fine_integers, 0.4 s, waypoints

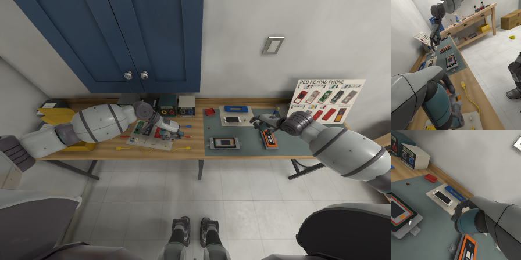R 561 -371 96, -1 0 -100, 98 18 -1, 0, tips 44 96 117, 40 136 149, 7 50 80. L 501 151 76, -10 -1 -100, -14 99 0, 18, tips 24 -31 133, 25 -84 135, 8 -54 86. Base. Head 2 56. Camera 110 3 759, 56 2 -83, 3 -100 0
56093,-37134,9623,-20074,-24068,83,0,4420,9591,11690,3986,13605,14938,733,4969,8024,50060,15120,7599,2076,-30345,39,1754,2447,-3106,13336,2550,-8351,13521,844,-5448,8558,0,0,0,342,9771

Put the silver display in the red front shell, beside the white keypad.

56116,-37132,9618,-20073,-24069,73,49,4419,9585,11685,3990,13590,14943,730,4970,8014,49848,2849,9703,6074,-29906,330,1511,2434,-3234,13247,2595,-8110,13431,842,-5449,8547,82,-176,-15,319,9768
